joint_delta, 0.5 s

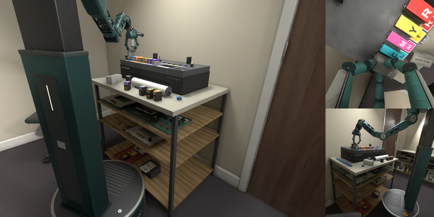R joints -19 48 74 -25 -85 -143, 660 150 1002, 10 4 -99, -92 38 -8, 23, tips 0 -19 152, 17 10 152, -17 10 152. Torso joints 680. Base. Camera -582 -636 1107, 85 35 -38, 39 -92 2

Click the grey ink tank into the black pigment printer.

R497496494494505502485t500513494i476493487m523493488 B500500500
